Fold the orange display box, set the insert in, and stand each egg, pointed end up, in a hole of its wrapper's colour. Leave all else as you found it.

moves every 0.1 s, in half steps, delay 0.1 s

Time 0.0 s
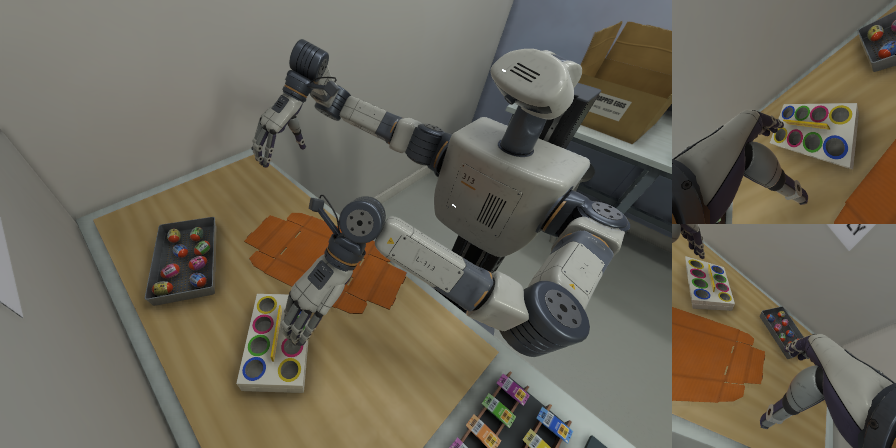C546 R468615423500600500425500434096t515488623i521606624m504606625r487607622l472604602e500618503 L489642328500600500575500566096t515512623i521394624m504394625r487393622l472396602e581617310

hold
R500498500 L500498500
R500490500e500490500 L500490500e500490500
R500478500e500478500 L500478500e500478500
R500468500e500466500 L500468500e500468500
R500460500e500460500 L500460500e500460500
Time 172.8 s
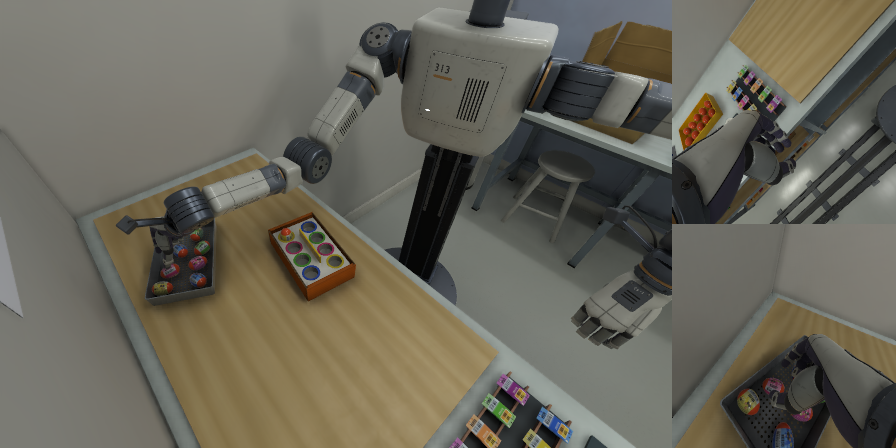C546 R398651369473594478437500578026t515519624i515575626m506544574r490540566l479539560e483618421 L621639322528595515584469545018t515470624i521437626m504437625r487436622l472434609e698571366

hold
R502518500
R502534500
R502544502
R500542502
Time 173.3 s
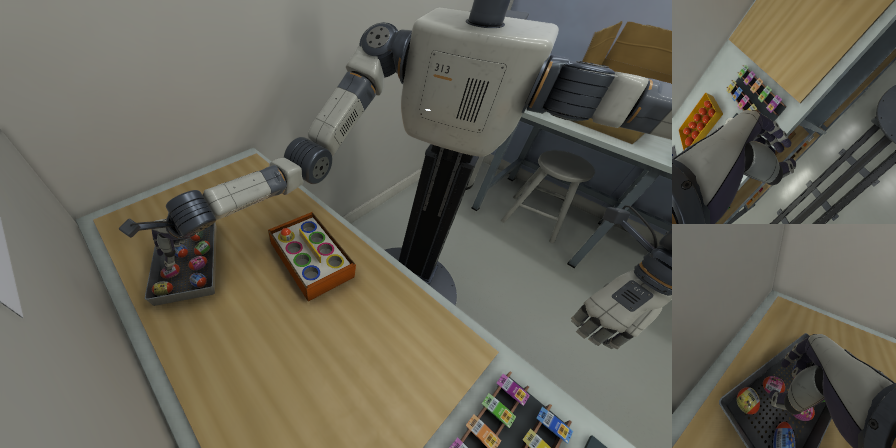C546 R399655369473594479437500578026t515519624i515575626m506544574r490540566l479539560e484619421 L621639322528595515584469545018t515470624i521437626m504437625r487436622l472434609e698571366

R502542502
R502538500t500506500i500494500
R502524500t500511500
Rt500505500i500494500
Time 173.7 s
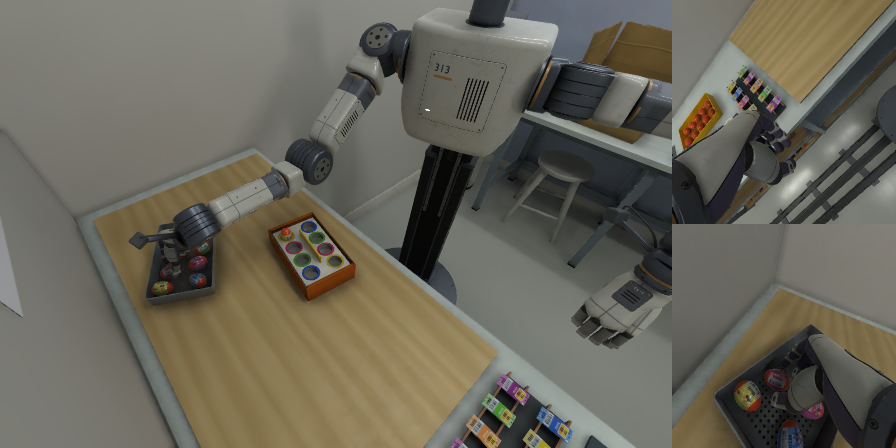C546 R399663370473594479437500578024t515520624i515574626m506544574r490540566l479539560e484620422 L621639322528595515584469545018t515470624i521437626m504437625r487436622l472434609e698571366

R500500500t500504500i500493500
Rt500502499i500494499
Rt501507498i501491498m500500497r500500498l500500498
Rt501508498i501493498r500500497
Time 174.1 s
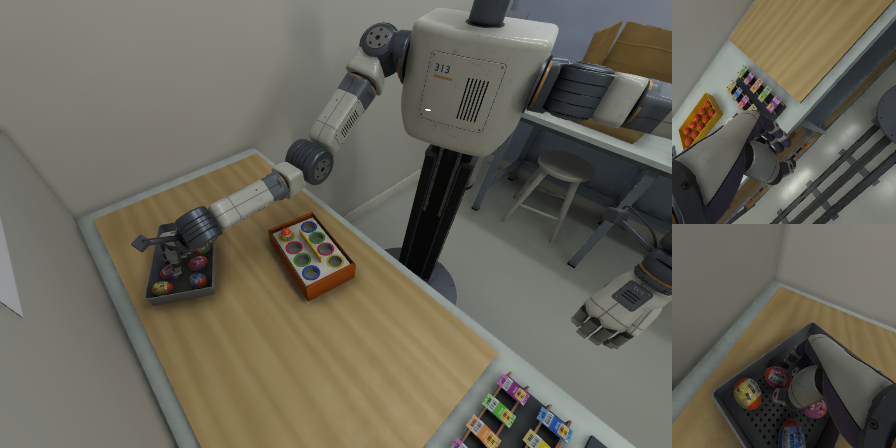C546 R399664370473594479437500578017t515524625i515569626m507544574r490540566l479539560e484620422 L621639322528595515584469545018t515470624i521437626m504437625r487436622l472434609e698571366

Rt501510498i501492498m500500497l500500497
R500494500m500500497r500500497
R500464500500496500500m500500497r500500497l501500498
R498436500500490500500m500500497l501501498
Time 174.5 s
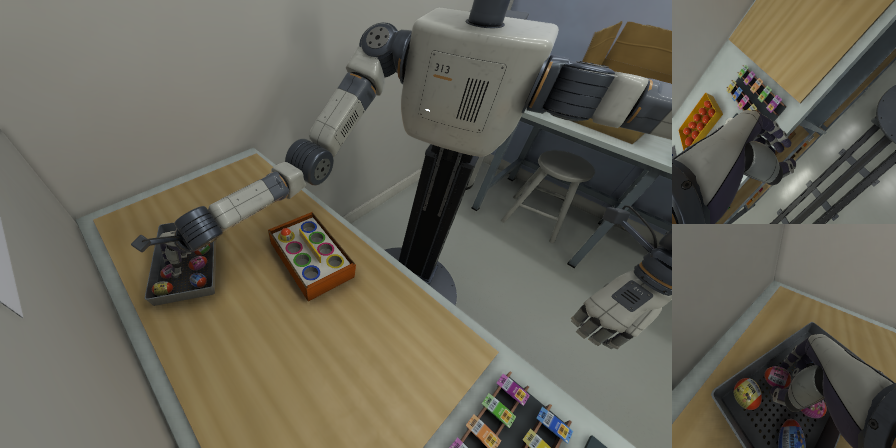C546 R399664370473594479437500578016t515525624i515568626m507544571r490540563l479540557e484620422 L621639322528595515584469545018t515470624i521437626m504437625r487436622l472434609e698571366

R498442502500474500500m500500497r500500497l500501498
R496466504500460500500e493532545
R496488506500448500500m500500497r500501498l500500498e489538557
R492496504500442500500e489534561
